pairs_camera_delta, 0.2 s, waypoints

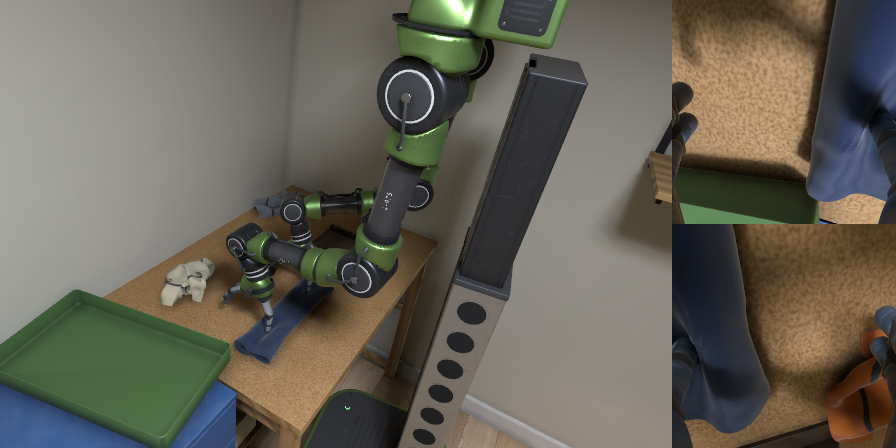R -142 158 1390, -34 73 60, -80 -56 22, 124, tips 0 -71 146, 12 70 147, -12 70 147. L -242 243 1232, -34 72 60, 80 56 -22, 124, tips 0 71 145, 12 -70 147, -12 -70 146. Base. Camera 939, 13 -84 -52

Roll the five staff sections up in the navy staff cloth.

R: position x=-6 y=-1 z=+3 rotation rx=+0.3 ry=-0.2 rz=+0.4 grip=-2 thumb thumb_x=+0 thumb_y=+2 thumb_z=+0 index index_x=+0 index_y=+0 index_z=+0 middle middle_x=+0 middle_y=+0 middle_z=+0 | L: position x=-7 y=-3 z=+4 rotation rx=+0.3 ry=-0.2 rz=+0.5 grip=-3 thumb thumb_x=+0 thumb_y=-3 thumb_z=+1 index index_x=+0 index_y=+0 index_z=+0 middle middle_x=+0 middle_y=+0 middle_z=+0 | base forward=+0 left=+0 turn_left=+0.0
